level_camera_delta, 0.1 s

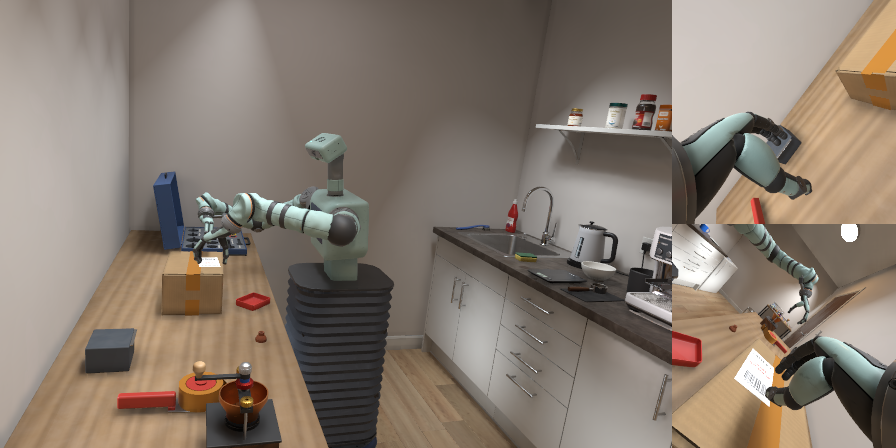R -455 517 1840, 10 90 -41, 23 -43 -88, 20, tips 13 23 104, 17 56 105, 3 56 105. L -333 453 1402, 0 100 0, 100 0 9, 61, tips 12 -3 104, 18 -76 105, 3 -76 105. Base. Camera 733, 2 21 98, 100 -9 0

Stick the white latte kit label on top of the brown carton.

R503500470510496502492t500504500i500495500m500496500 L500500501500500500499t500500500i500500500m500499500 B500500500
